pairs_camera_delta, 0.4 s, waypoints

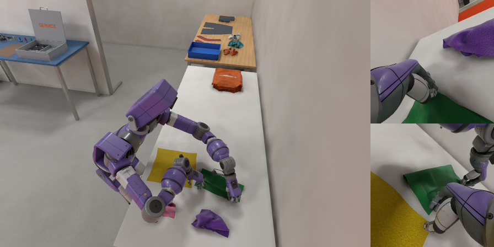R 54 365 1313, -15 74 65, 99 12 9, 35, tips 15 22 125, 21 71 126, 4 72 125, -12 71 121. L 259 436 1245, -2 76 65, -41 -60 69, 0, tips 16 -44 121, 21 -53 125, 4 -52 123, -12 -50 122. Base. Camera 1956, 2 -75 -66

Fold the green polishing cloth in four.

R: position x=-1 y=+2 z=+2 rotation rx=-0.1 ry=-0.3 rz=+0.4 grip=+1 thumb thumb_x=+0 thumb_y=-1 thumb_z=-1 index index_x=+0 index_y=+1 index_z=+0 middle middle_x=+0 middle_y=+0 middle_z=+0 ring ring_x=+0 ring_y=+0 ring_z=+0 | L: position x=+3 y=-11 z=+2 rotation rx=+0.6 ry=-0.2 rz=+0.2 thumb thumb_x=+3 thumb_y=-26 thumb_z=-14 index index_x=-2 index_y=+19 index_z=-9 middle middle_x=+1 middle_y=+7 middle_z=-3 ring ring_x=+0 ring_y=+1 ring_z=+0 | base forward=+0 left=+0 turn_left=+0.0
